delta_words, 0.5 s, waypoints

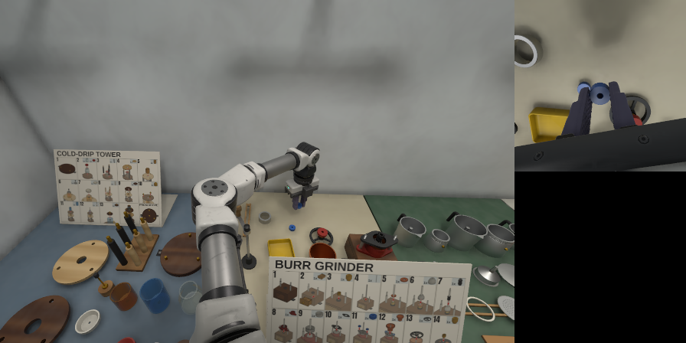R 157 601 596, 0 100 1, 91 -1 42, 23. Base. Camera 1476, 0 60 80, 100 0 0

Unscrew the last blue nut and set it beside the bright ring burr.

R left 45 down 69 away 47 tipaway 1 cw 20 close 23 B500500500
